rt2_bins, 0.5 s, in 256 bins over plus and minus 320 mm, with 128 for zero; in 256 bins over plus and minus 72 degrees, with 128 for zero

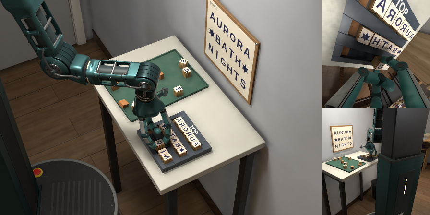R 432 -154 53, 18 -42 -89, 35 -82 46, 32, tips 0 30 107, 19 11 157, -19 11 157. Base. Camera 391 -1190 1357, 4 67 -74, 100 -8 -2

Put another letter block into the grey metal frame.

0 128 127 126 126 128 129 225 128 128 128 128 128 128 128 128 128 128 128 128
